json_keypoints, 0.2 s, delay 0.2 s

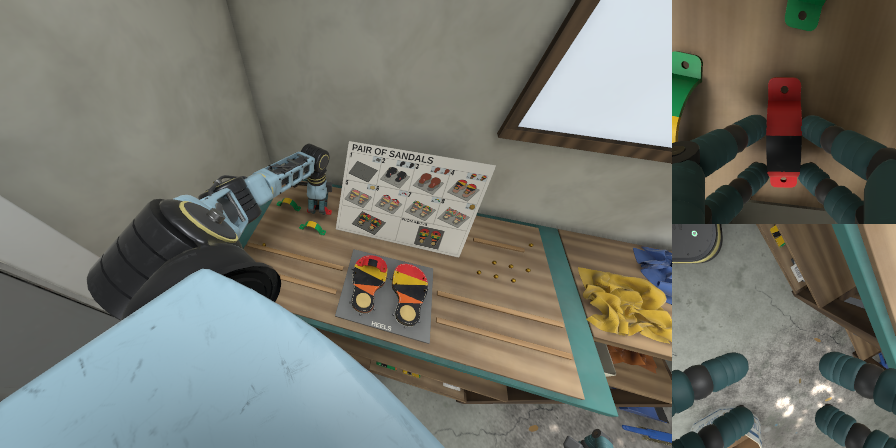R 342 -312 961, 18 0 -98, 98 -1 18, 38, tips 19 -27 111, 19 27 111, -19 27 111, -19 -26 111. L 464 508 897, 0 0 -100, 79 62 0, 19, tips 18 18 130, 19 -18 131, -19 -18 131, -19 18 131. Base. Head 46 53. Camera 105 53 1564, 42 43 -80, 71 -70 0
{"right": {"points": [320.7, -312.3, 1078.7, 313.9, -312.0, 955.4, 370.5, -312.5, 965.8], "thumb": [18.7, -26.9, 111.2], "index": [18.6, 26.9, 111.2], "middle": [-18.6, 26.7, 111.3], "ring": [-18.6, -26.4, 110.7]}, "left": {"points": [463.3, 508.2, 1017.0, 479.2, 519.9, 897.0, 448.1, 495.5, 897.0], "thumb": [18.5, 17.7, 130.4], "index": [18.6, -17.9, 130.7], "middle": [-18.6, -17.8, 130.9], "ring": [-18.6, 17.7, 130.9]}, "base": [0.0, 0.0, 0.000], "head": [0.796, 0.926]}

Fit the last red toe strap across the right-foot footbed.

{"right": {"points": [320.6, -312.5, 1078.7, 313.8, -312.1, 955.5, 370.4, -312.5, 965.8], "thumb": [18.7, -26.3, 111.0], "index": [18.6, 27.7, 111.7], "middle": [-18.6, 26.7, 111.1], "ring": [-18.6, -26.4, 110.8]}, "left": {"points": [422.8, 469.2, 1058.6, 433.0, 476.3, 938.6, 413.5, 461.5, 938.6], "thumb": [18.5, 16.1, 129.9], "index": [18.6, -15.1, 129.9], "middle": [-18.6, -14.9, 130.1], "ring": [-18.6, 14.8, 130.1]}, "base": [0.0, 0.3, 0.000]}
